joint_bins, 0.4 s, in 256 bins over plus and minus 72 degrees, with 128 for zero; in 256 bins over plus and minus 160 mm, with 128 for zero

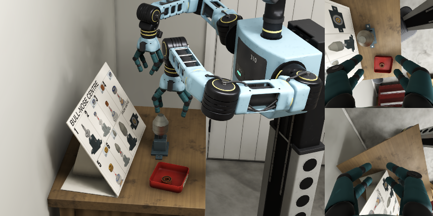R joints 73 97 -65 128 -84 95 81, 341 -375 201, 0 0 -100, -66 75 0, 31, tips 18 -23 131, 19 24 131, -19 24 131, -19 -24 131. L joints 97 11 -87 103 -83 92 -122, 365 -49 211, 1 -1 -100, -83 55 -1, 70, tips 18 43 131, 19 -43 131, -19 -43 131, -19 43 131. Torso joints 752. Base. Camera 895 1344 1108, -29 -81 -52, -95 33 2

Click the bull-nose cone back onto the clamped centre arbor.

128 128 128 127 128 128 127 71 128 128 128 128 128 128 128 128 128 128 128 128 128 141 130 141 130 129 135 159 128 128 128 128 128 128 128 128 128 128 128 128 128 128 128 128
